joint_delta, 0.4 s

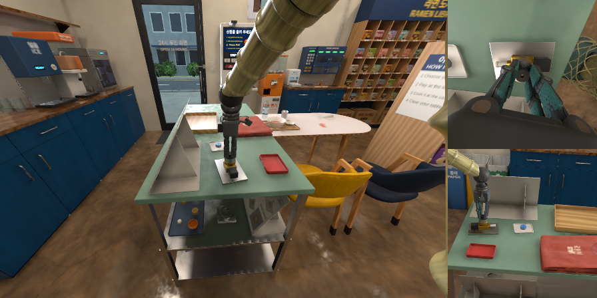R joints 159 -5 16 104 -1 -54 112, 679 -37 107, 1 0 -100, -100 6 -1, 23. Torso joints 429. Camera 140 -2 441, 86 -1 -51, -2 -100 0

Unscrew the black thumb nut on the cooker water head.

R452620609500313474102490
